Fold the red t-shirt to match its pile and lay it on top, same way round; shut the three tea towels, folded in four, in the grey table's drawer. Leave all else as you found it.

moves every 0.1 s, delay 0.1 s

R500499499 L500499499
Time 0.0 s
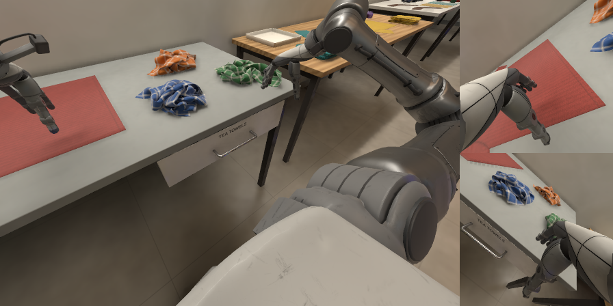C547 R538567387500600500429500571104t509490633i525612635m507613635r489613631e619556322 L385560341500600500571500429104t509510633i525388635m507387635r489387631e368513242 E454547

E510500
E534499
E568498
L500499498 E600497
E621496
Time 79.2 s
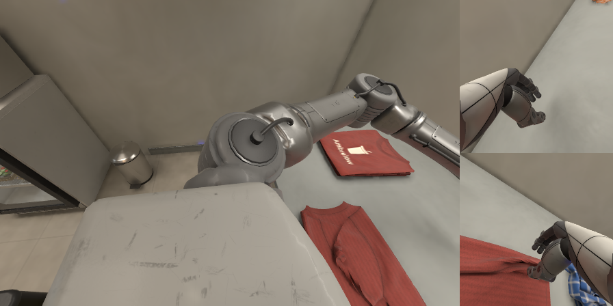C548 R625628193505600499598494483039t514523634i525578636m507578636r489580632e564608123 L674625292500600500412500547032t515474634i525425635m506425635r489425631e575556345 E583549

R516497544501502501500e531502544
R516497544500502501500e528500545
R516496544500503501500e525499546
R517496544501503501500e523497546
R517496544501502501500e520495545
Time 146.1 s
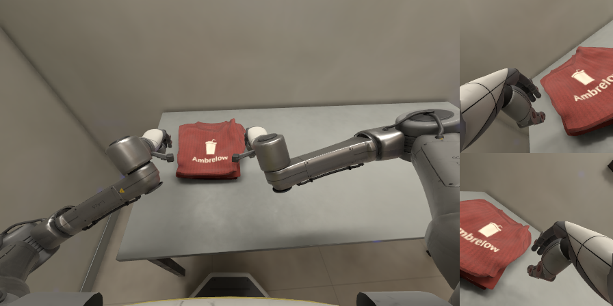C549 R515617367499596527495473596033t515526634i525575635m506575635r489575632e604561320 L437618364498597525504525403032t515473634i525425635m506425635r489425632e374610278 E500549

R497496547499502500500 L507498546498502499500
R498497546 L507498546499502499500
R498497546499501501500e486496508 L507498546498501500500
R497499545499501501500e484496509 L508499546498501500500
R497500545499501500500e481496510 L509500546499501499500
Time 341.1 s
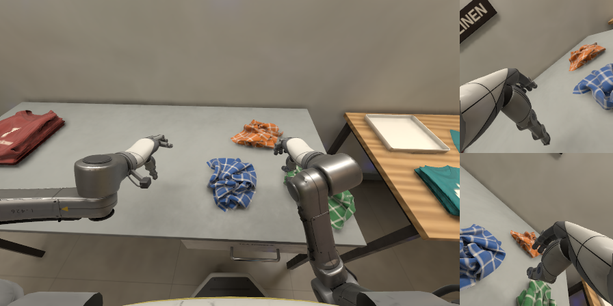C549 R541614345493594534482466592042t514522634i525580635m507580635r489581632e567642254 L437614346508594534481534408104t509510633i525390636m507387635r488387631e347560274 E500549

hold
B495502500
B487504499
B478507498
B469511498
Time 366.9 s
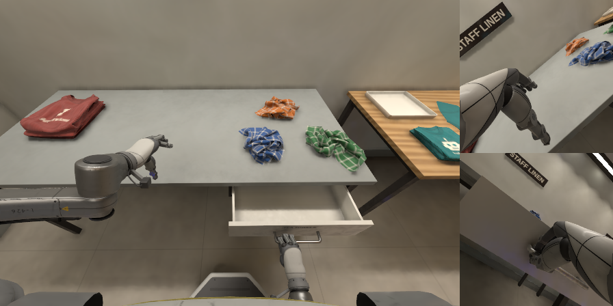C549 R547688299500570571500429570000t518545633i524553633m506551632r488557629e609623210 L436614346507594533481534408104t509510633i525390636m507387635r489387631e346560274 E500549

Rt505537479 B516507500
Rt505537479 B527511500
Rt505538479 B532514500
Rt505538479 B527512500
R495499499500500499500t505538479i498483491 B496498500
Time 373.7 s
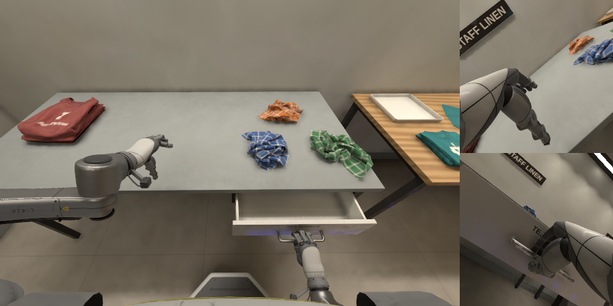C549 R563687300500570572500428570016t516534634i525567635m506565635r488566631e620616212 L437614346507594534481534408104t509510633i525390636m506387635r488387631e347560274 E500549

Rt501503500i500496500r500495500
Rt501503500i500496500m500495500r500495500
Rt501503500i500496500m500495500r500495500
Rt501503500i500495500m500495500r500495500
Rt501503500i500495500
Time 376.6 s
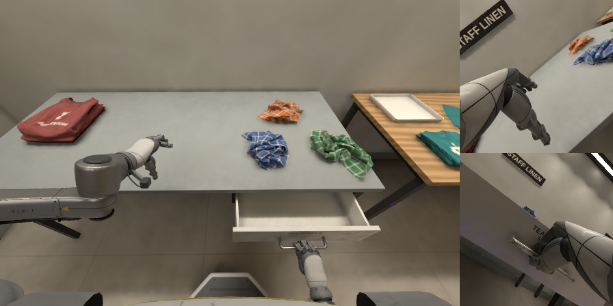C549 R563687291500569572499428569000t517543633i526554634m506551634r488555631e620613207 L437614346507594533481534408104t509510633i525390636m506387635r488387631e347560274 E500549

R500497472t503525489
R500497471t503525489
R500497471t503525489
R500497472t503525489
R500497472t503525489
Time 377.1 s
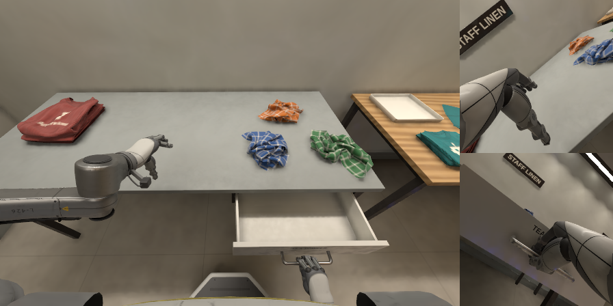C549 R563687278500570572499428570000t517543633i526554634m506551634r488555631e620611201 L437614346507594533481534408104t509510633i525390636m506387635r488387631e347560274 E500549

R500497472t503525489
R500497471t503525489
R500497472t503525489
R501497471t503525489
R501497472t503525489
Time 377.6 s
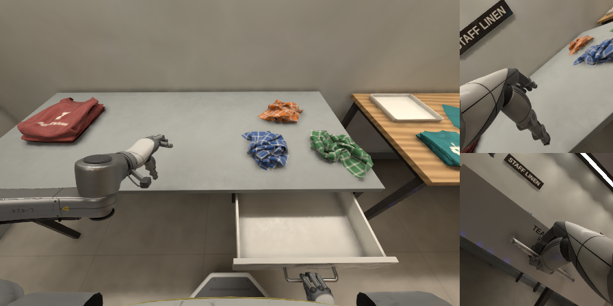C549 R563687266500569572500428569000t517543633i526554634m506551634r488555631e620608195 L437614346507594533481534408104t509510633i525390636m506387635r488387631e347560274 E500549

R500497471t503525489
R500497472t503525489
R501497471t503525489
R501497474t503525489
R500497479t503525489
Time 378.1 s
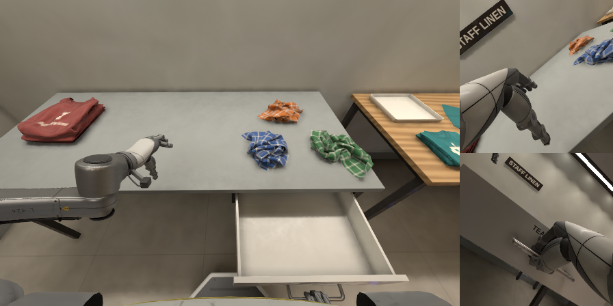C549 R563687253500569572499428569000t517543633i526554634m506551634r488555631e618606190 L437614346507594533481534408104t509510633i525390636m506387635r488387631e347560274 E500549

R500497487t503525489
R500497492t503525489
Rt503525489
Rt503525489
R500499499500500500500t503525489
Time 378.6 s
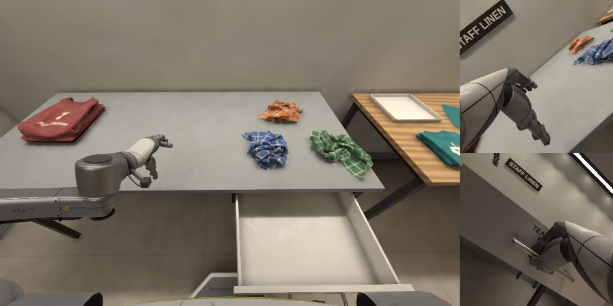C549 R563687249500569572500428569000t517543633i526554634m506551634r488555631e618606189 L437614346507594533481534408104t509510633i525390636m506387635r488387631e347560274 E500549

Rt503525489
Rt503525489i496488495
Rt503525489
Rt503525489m500495497
Rt501514495i499493497m500497499r500498499 Lt501496501i500501500m500503500r500504500
Rt500501500i501499500m500499500r500499500 Lt501493501i500504500m500507500r500507500
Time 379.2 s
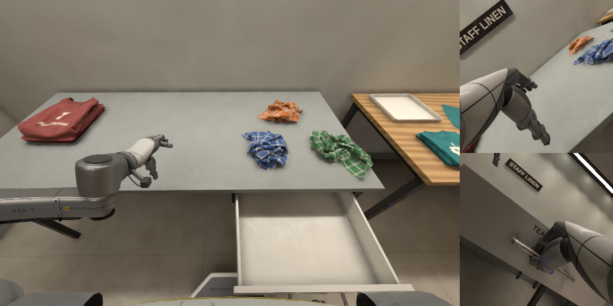C548 R563687249500569572499428569000t517543633i524554635m506551634r488554631e618606190 L437614346507594533481534408104t509510633i525390636m506387635r488387631e347560274 E500549

Rt500499500i501500500m500501500r500501500 Lt502490500i500506499m500509500r500509500
Ri500501500 Lt502490500i500504498m500510500r500510500
Rt500500499m500502499r500501500 Lt502490500i500504498m500510500r500510500
Ri500501500m500502500r500501500 Lt502490500i500505499m500511500r500511500
Rt499497499i500505499m500505500r500505500 Lt502490500i500507500m500511500r500510500
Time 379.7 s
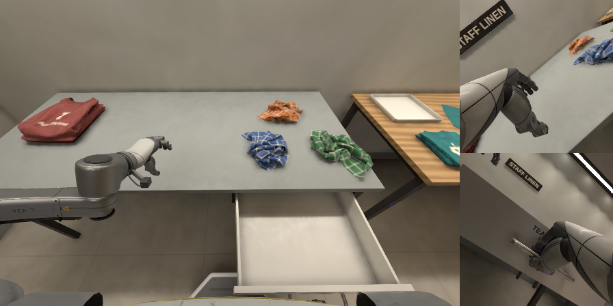C548 R563687249500569572500428569000t517541633i525556635m506553634r488556632e618606190 L437614346507594533481534408074t512493634i524401635m506404635r489404631e347561274 E500549

Rt498491500i500511500m500513501r500509499 Lt502490500i500509500m500511500r500510500
R500500499t498486501i500513501m500516502r500509499 Lt502490500i500510500m500510500r500510500
Rt498487501i500513501m500515501r500510500 Lt502491500i501511500m500510500r500511500
Rt499493501m500509501r500511501 Lt501491500i501511500m500510500r500510500
Rt500498500i500505500m500505500 Lt500497500i500511500m500505500r500505500
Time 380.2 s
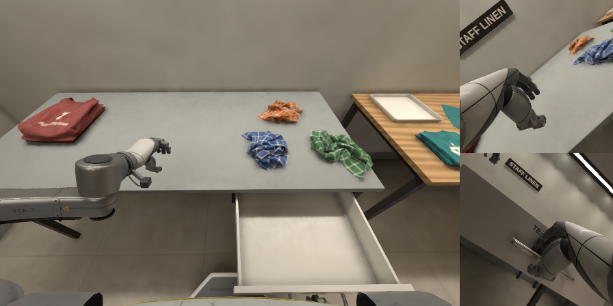C548 R563687249500569572500428569031t514525634i525573635m507573635r488571631e618606190 L437614347507594534481534408041t514477634i525418635m506422635r489422631e347561274 E500549

Rt500501500 Lt500498500i500505500m500503500r500503500
Lt500498500i500504500
Lt500495499m500502499
Lt500501500i500501500m500501500
Lt500499500i500501500
Lt500491499i499505499m500502500
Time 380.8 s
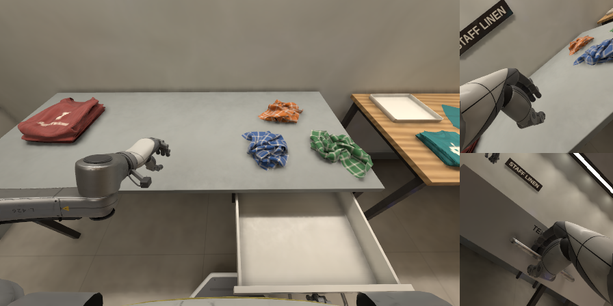C548 R563687249500569572500428569032t515526634i525575635m507575635r488575632e618606190 L437614347507594534481534408033t515474634i525425635m506425635r489424631e347560274 E500549

Lt500500501i499500500m501500500
Lt500502500i500498500m500499500
hold
Lt500501500
hold
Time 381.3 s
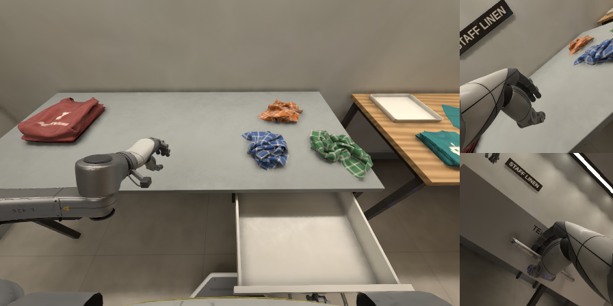C548 R563687249500569572500428569032t515526634i525575635m507575635r488575632e618606190 L437614347507594534481534408032t515473634i525425635m506425635r489424631e347560274 E500549

hold
R500496495
R501489485
R501480479499500500500
R501469482498500500500 L501500500500501500500
R502459489497500500500 L505501504500502500500
R504451496496499500500 L511503511500503500500
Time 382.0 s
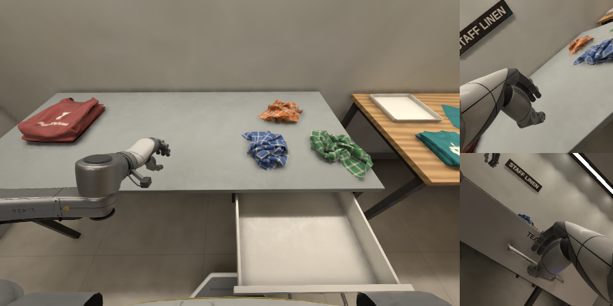C548 R563677242500571570499430571032t515526634i525575635m507575635r488575632e623595185 L437614347508594533480534408032t515473634i525425635m506425635r489424631e347561275 E500549

R505451501495499500500 L516505516500504500500
R504458503495500500500 L518506519500504500500
R502467508496500500500 L520506520500505500500
R501476520496500500500 L522506522500505500500
R500482534497500500500 L524507524500506501500
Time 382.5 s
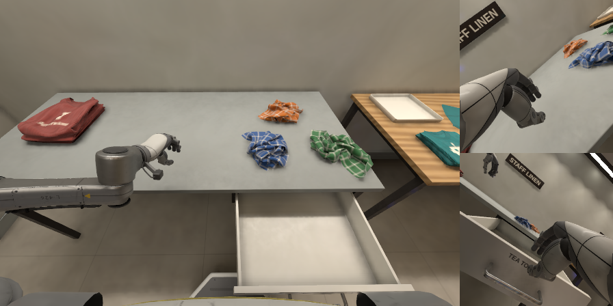C548 R565656244500578562499438578032t515526634i525575635m507575635r488575632e633579187 L446618356510594532473534410032t515473634i525425635m506425635r489424631e354568286 E500549

R498486546497500500500 L526508527500506501500e520508529
R498488553497500500500 L527509528500506500500
R498489555497500500500 L528508527500506499500
R498489553497500500500 L526508525499506500500
R497489549497501500500 L524506524499506500500
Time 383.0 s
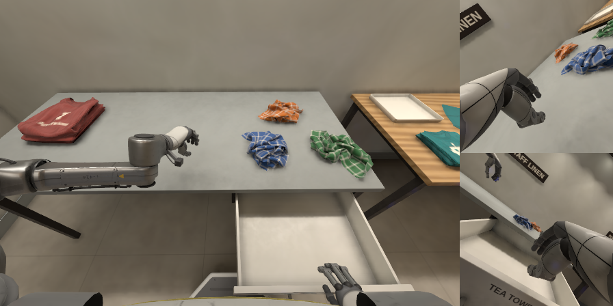C549 R564650269500583556499444583032t515526634i525575635m507575635r488575632e637582196 L461623371513595530463532413032t515473634i525425635m506425635r489424631e365572300 E500549

R496490546497502500500e499521519 L523506524500507500500
R494491545497502500500e497526522 L523506523500507500500
R493491546497502500500e494529524 L522507523500506500500
R492491546497502500500e492531527 L522507523500506500500
R492491545497503500500e490533532 L522506522500507500500
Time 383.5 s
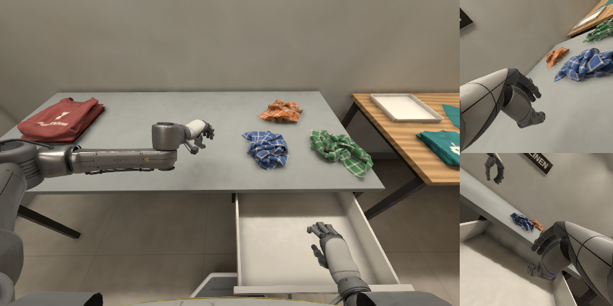C549 R562645294501586550501450586032t515526634i525575635m507575635r488575632e635595208 L474627384515595527452531418032t515473634i525425635m506425635r489424631e376573311 E500549

R491492545496503500500e489533537 L522506522500507500500
R490493545496502500500e487532542 L521507522500506500500
R489494545497502500500e486529546 L521506523500506500500
R488494544496502500500e485525549 L522506523500506500500
R488494544494502500500e484521553 L522506523500506500500
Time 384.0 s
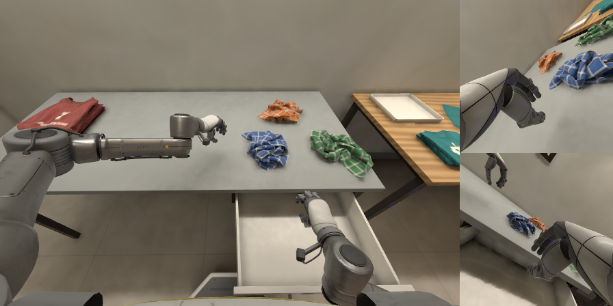C549 R557642318503590544505456590032t515526634i525575635m507575635r488575632e628610230 L486631396518596524442529424032t515473634i525425635m506425635r489424631e390572321 E500549

R487494544492502500500e483517556 L522507523499506501500
R484494544492502501500e481514559 L523506523499506501500
R482494543491502501500e479510559 L523506523499506501500
R480495542491501500500e476507557 L522507522499506501500
R478495542491501500500e473504556 L523506523500506501500
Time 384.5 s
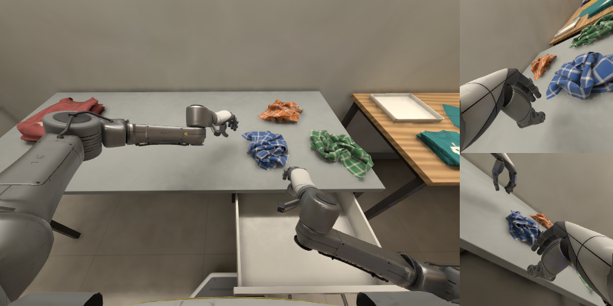C549 R549640341503596529509471595032t515526634i525575635m507575635r488575632e618617260 L499635408518596519433526431032t515473634i525425635m506425635r489424631e408566330 E500549

R477496541491502501500e471502554 L523506523500506501500
R479496537492502501500e473499547 L521505521500505501500
R483496529494501501500 L516503516500504500500
R488497518 L510501510500502500500
R494498507499500500500
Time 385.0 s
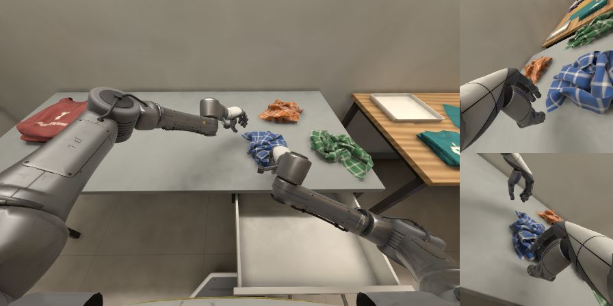C549 R539640360502599514512485598032t515526634i525575635m507575635r488575632e606617280 L510639419519597516426525437032t515473634i525425635m506425635r489424631e430557335 E500549

R498498500
L498499497
hold
hold
hold
L498499497
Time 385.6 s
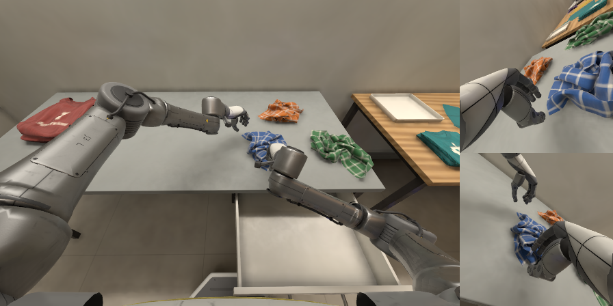C549 R538639361502599514511486598032t515526634i525575635m507575635r488575632e605617281 L510639420519597516426525437032t515473634i525425635m506425635r489424631e431557336 E500549

hold
hold
hold
hold
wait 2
Le501502499
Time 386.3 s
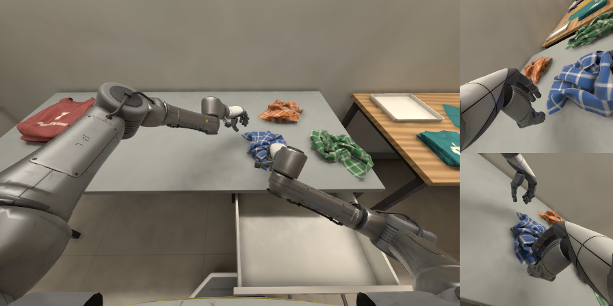C549 R538639361502599514511486598032t515526634i525575635m507575635r488575632e605617281 L510639420519597516426525437032t515473634i525425635m506425635r489424631e430557336 E500549

Le499507499
Le498513499
L500499496e496516497
Le495520496
Le495524494
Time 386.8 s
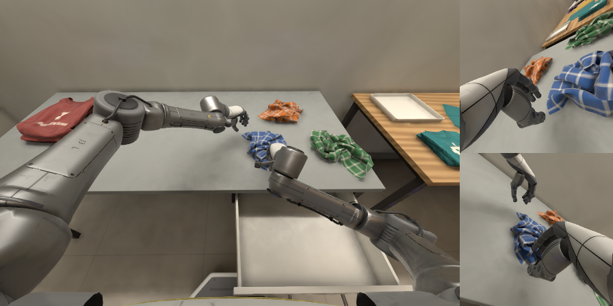C549 R538639361502599514511486598032t515526634i525575635m507575635r488575632e605617281 L510639420519597516426525437032t515473634i525425635m506425635r489424631e428562335 E500549

L500500499t500498500i500501500m500502500r500502500e501523495
L504502501499499501500i500500501m500501500r500503500e512514498
L509505503498498503500t501491498i500504499m500502499
L513508505497497504500t500499500i500501500m500502500
L514511506496496505500t500498500i500502500m500501500
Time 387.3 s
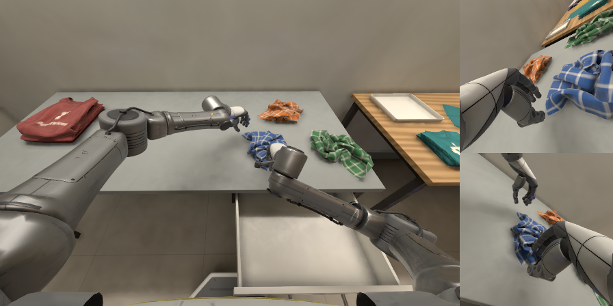C549 R538639361502599514511486598032t515526634i525575635m507575635r488575632e606617281 L513641421516598514427521435025t516468633i525427635m506427635r489427631e434570333 E500549

L511513505496495505500t500491498i499506499m500502500
L508514503496495505500t500502500i500501500m500500501
L504515500497496504500t499505501
L501515499499498503500
L499512499500499502500
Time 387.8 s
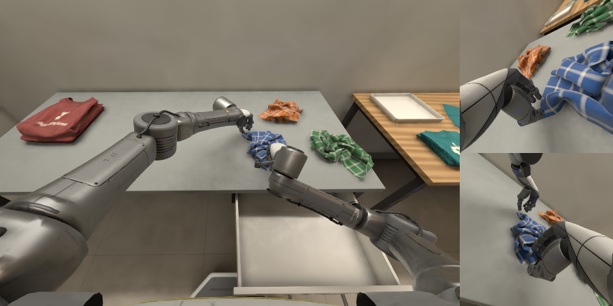C549 R538639361502599514512486598032t515526634i525575635m507575635r488575632e605617281 L517649423509599507430511429024t516468634i525429635m506428636r489427631e449573331 E500549

L499508497m500500499
L498503496
hold
L498498497
hold
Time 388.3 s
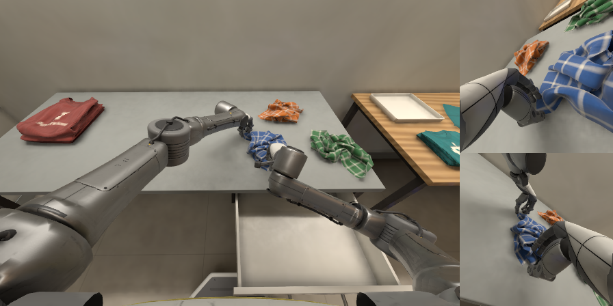C549 R538639361502599514511486598032t515526634i525575635m507575635r488575632e605617281 L517653424507600507430510429027t515471634i525428635m506427635r489427631e457576329 E500549

hold
hold
L498499496
L498500496
L498501496
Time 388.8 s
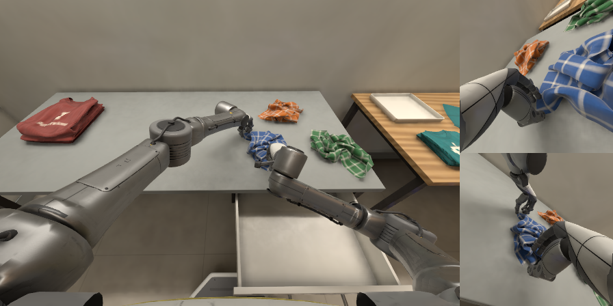C549 R538639361502599514511486598032t515526634i525575635m507575635r488575632e605617281 L517654424507600507431510429027t515471634i525428635m506427635r489427631e458576329 E500549

L499500496
hold
hold
hold
L498501496
hold
